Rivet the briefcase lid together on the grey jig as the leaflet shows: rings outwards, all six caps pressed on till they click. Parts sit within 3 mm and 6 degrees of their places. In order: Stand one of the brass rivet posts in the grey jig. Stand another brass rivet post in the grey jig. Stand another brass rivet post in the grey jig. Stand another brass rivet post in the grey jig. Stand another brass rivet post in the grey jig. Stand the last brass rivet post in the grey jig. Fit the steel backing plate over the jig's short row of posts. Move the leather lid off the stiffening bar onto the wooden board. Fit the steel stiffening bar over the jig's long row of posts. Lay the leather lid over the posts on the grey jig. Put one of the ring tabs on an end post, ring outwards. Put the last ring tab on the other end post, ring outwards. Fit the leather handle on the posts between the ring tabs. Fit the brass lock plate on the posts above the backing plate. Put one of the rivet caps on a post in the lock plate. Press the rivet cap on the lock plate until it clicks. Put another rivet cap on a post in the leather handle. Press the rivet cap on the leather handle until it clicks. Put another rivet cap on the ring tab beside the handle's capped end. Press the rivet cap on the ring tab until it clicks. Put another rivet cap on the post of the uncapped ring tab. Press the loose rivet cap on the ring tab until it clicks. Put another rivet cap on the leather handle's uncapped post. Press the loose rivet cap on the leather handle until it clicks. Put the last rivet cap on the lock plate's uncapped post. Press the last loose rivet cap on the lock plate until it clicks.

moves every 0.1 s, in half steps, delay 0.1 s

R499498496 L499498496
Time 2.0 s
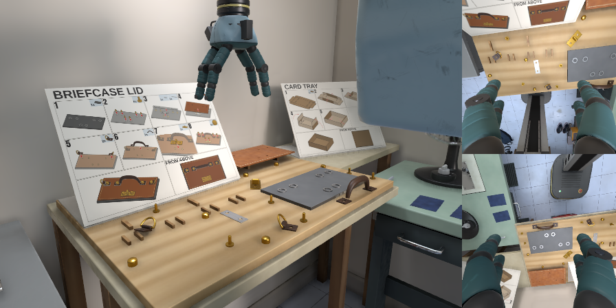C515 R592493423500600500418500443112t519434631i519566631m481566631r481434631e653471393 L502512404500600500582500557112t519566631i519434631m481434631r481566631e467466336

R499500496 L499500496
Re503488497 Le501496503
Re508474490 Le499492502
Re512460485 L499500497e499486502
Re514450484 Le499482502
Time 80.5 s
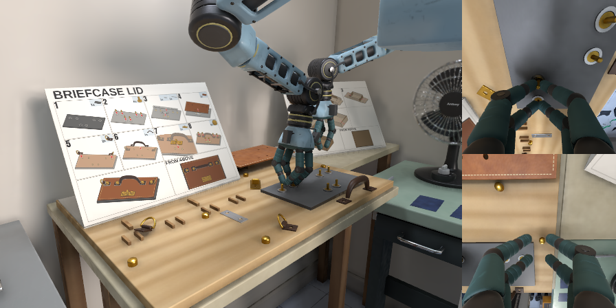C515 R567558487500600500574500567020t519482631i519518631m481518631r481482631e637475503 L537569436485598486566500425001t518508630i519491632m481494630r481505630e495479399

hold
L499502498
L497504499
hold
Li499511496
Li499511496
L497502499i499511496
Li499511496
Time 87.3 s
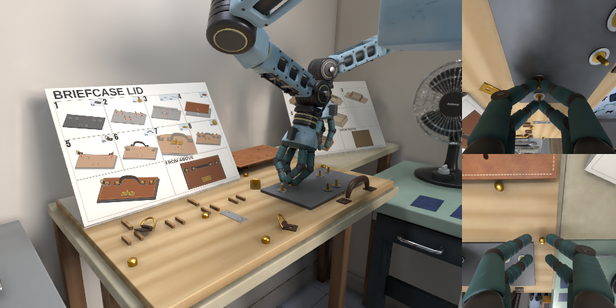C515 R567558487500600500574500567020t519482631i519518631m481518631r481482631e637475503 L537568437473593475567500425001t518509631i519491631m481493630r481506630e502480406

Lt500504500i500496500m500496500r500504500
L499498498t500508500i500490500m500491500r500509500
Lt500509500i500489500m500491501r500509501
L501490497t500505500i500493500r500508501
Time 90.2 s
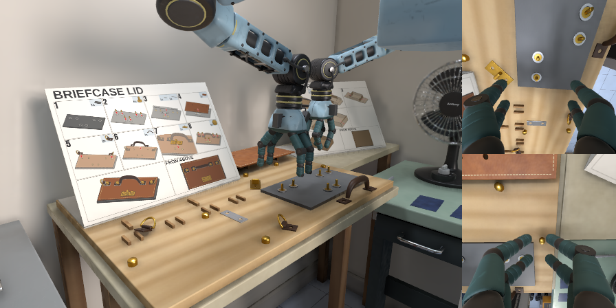C515 R567558487500600500574500567020t519482631i519518631m481518631r481482631e637475503 L531557430495600494574500433094t518554631i519444632m481445632r481555632e484472384

L473516451502442503500t500488492i500511497m500512494r500489496
L473518451503440501500t500486486i500511491m500513488r500488490
L473516451503440501500t500484483i500515485m500517483r500484485
L473516451503440501500t500487487i500516484m500514485r500485484
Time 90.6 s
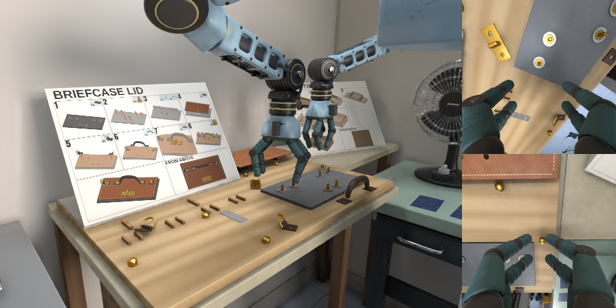C515 R567558487500600500574500567020t519482631i519518631m481518631r481482631e637475503 L527560422496600494593502462067t518539624i519456629m481458627r481543628e481474374

L472516449504440502500t500491491i500513487m500511489r500488487
L470518450504440502500t500492495i500509490m500509493r500491491
L473518451503442501500t500493497i500508494m500508496r500492495
L473516451503442501500t500497499i500507497m500502498r500493497
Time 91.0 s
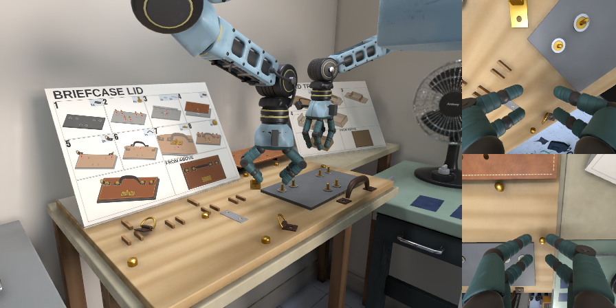C515 R567558487500600500574500567020t519482631i519518631m481518631r481482631e637475503 L522563413497600495600503498036t518525610i519473613m481473612r481527612e480475363

L473516451503440501500t500498500i500503499m500502499r500498499
L473516451504440499500t500499500i500501499m500502499r500499499
L473518451504440499500t500497499i500503498m500505498r500497498
L473518451504442499500t500499500i500501500m500501500r500499500
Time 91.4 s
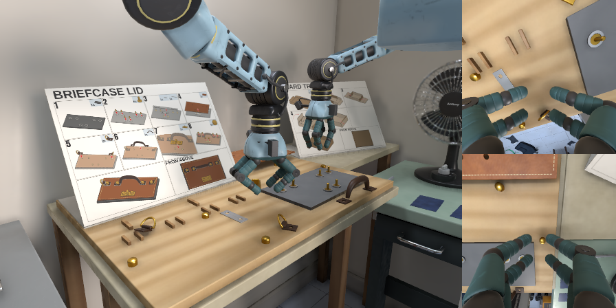C515 R567558487500600500574500567020t519482631i519518631m481518631r481482631e637475503 L517566405499600497594502533027t518521609i519478610m481477610r481522609e480475351

L474520452504442499500i500502500m500501500r500498500
L476526456506452501500
L480532460503462501500
L485530471501478502500
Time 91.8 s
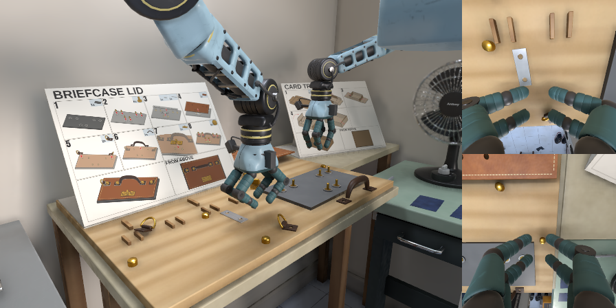C515 R567558487500600500574500567020t519482631i519518631m481518631r481482631e637475503 L512570397500600499578500563024t518519609i519480609m481480609r481520609e482474340

L490522482
L496512491
hold
L501500497500500500500
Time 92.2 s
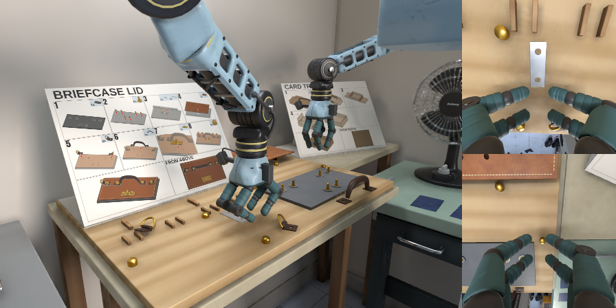C515 R567558487500600500574500567020t519482631i519518631m481518631r481482631e637475503 L510574393500600500571500570023t518520609i519480609m481480609r481520609e483474337

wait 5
L503500501
hold
L503498501
L503498501
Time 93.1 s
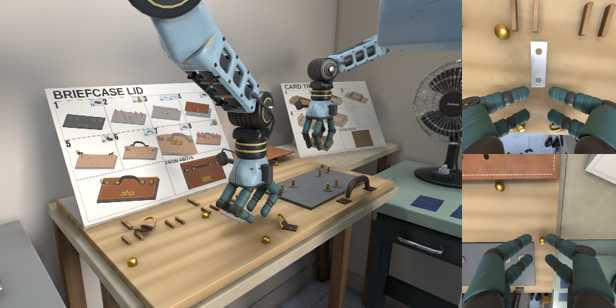C515 R567558487500600500574500567020t519482631i519518631m481518631r481482631e637475503 L510575393500600500571500570023t518520609i519480609m481480609r481520609e483475337

hold
hold
L501508497
L499516496500502500500
L499520496
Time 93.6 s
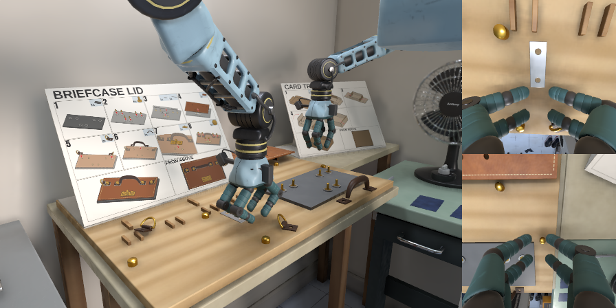C515 R567558487500600500574500567020t519482631i519518631m481518631r481482631e637475503 L510575393500600500571500570023t518520609i519480609m481480609r481520609e483475338

L501518497e496502512
L502512499
L500508500
L502504499
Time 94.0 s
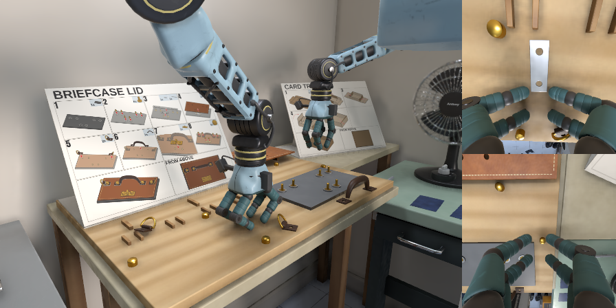C515 R567558487500600500574500567020t519482631i519518631m481518631r481482631e637475503 L509578393500600500572500570023t518520609i519480609m481480609r481520609e483476339

hold
L502502499t500501500
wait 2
Lt500495500i500505500m500505500r500495500
L502504499
hold
